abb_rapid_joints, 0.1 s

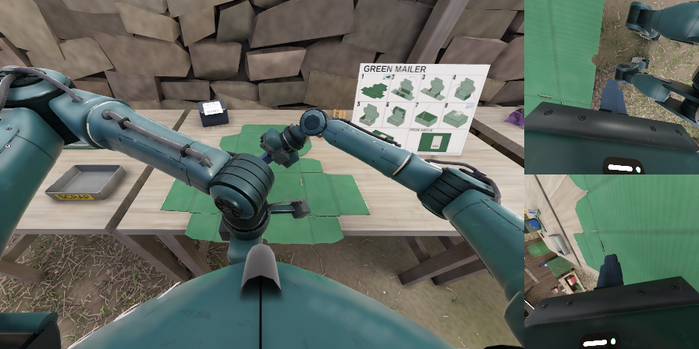R joints 66 29 -67 89 95 -63 52, 500 15 840, 1 70 -71, -2 -71 -70, 0. L joints 99 17 -98 132 91 -81 22, 251 21 838, 3 0 -100, -100 5 -3, 0. Torso joints 275. Base. Head 0 46. Camera 110 -1 1205, 70 0 -72, -1 -100 0
T_ROB_R: MoveAbsJ [66.0,28.7,-67.0,89.3,95.1,-63.3,51.5], vmax, fine, tool0;
T_ROB_R: g_MoveTo 0.0;
T_ROB_L: MoveAbsJ [98.7,16.8,-97.7,131.9,91.5,-81.3,21.8], vmax, fine, tool0;
T_ROB_L: g_MoveTo 0.0;
Set_torso [275.3];
Set_base [0.0,0.0,0.0];
Set_head [-0.3,45.8];

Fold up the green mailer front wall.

T_ROB_L: MoveAbsJ [98.1,16.2,-98.2,131.9,90.6,-80.9,22.8], vmax, fine, tool0;
T_ROB_L: g_MoveTo 0.3;
Set_base [-0.1,0.2,0.0];
Set_head [-0.4,45.8];
